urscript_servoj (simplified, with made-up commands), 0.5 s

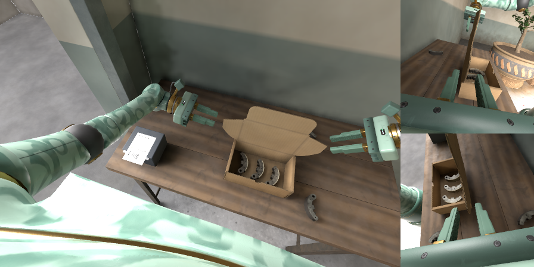R joints 47 48 -53 71 -97 88 -111, 481 -263 193, -1 70 -71, 100 1 0, 30. L joints 33 23 -34 52 148 -92 102, 477 111 164, 1 -99 -16, -100 -1 0, 30. Torso joints 500. Base. Head 19 57. Camera 90 22 684, 51 17 -84, 32 -95 0
right: servoj([0.8213, 0.8413, -0.9253, 1.2409, -1.7017, 1.5387, -1.9396])
right: rq_move(185)
left: servoj([0.5845, 0.3949, -0.5982, 0.9023, 2.5767, -1.6009, 1.7838])
left: rq_move(185)
set_torso([0.500])
set_base([0.000, 0.000, 0.0000])
set_head([0.3294, 0.9999])

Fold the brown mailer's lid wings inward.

right: servoj([0.7883, 0.7675, -0.9413, 1.2234, -1.7218, 1.4652, -1.9071])
left: servoj([0.5769, 0.3159, -0.6193, 0.9096, 2.4848, -1.4927, 1.7465])
set_base([0.000, 0.000, -0.0001])
